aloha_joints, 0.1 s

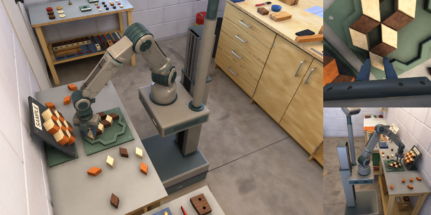R joints -39 29 -28 109 18 46 -57, 514 140 48, 1 -1 -100, -86 51 -1, 30. Torso joints 480. Base. Camera 532 963 993, -31 -64 -71, -91 42 2
[-0.684, 0.503, -0.485, 1.906, 0.307, 0.803, -1.002, 0.27, 0.480, 0.000, 0.000, 0.000]

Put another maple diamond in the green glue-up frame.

[-0.683, 0.506, -0.483, 1.905, 0.309, 0.801, -1.003, 0.36, 0.480, 0.000, 0.000, 0.000]
